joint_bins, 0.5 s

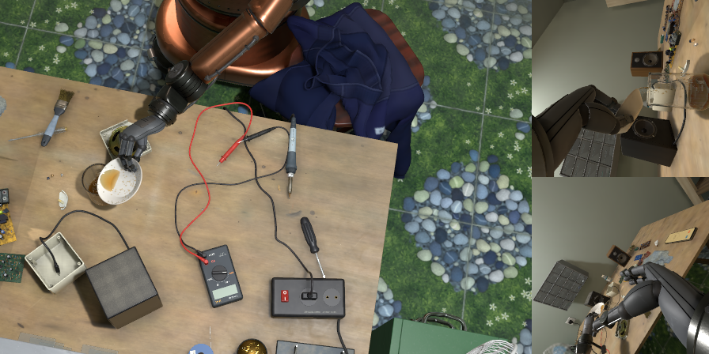R joints 58 9 5 130 109 65 -53, 424 -388 287, 71 69 14, 69 -66 -29, 81, tips 13 -10 103, 18 89 104, 3 90 105, -11 90 102. L joints -2 82 31 55 -13 -27 -78, 768 -104 131, 85 2 -53, -38 72 -58, 0, tips 16 -33 104, 17 -44 106, 6 -43 105, -10 -43 101. Torso joints 51. Camera 1259 172 1775, -30 1 -95, -18 98 6

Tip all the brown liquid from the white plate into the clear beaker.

128 128 128 128 128 128 128 255 128 128 128 128 128 128 128 128 128 128 128 128 122 125 119 127 138 130 118 0 128 128 128 128 128 128 128 128 128 128 128 128 128
